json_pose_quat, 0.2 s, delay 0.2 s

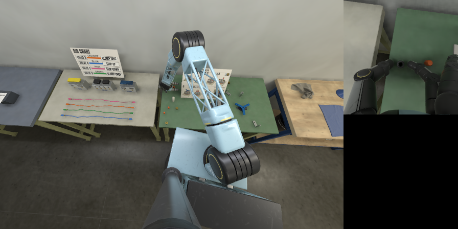R 702 441 29, 48 15 -86, 27 -96 -2, 34, tips 0 -30 176, 30 120 161, 0 27 178, -30 120 161. Camera -4 217 1071, 37 9 -92, 23 -97 0
{"arm": {"position": [0.702, 0.441, 0.029], "rotation": [0.046, -0.956, -0.126, -0.259], "gripper": 0.034, "thumb": [0.000, -0.030, 0.176], "index": [0.030, 0.120, 0.161], "middle": [0.000, 0.027, 0.178], "ring": [-0.030, 0.120, 0.161]}}

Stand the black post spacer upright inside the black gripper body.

{"arm": {"position": [0.703, 0.440, 0.022], "index": [0.030, 0.124, 0.157], "ring": [-0.030, 0.124, 0.157]}}
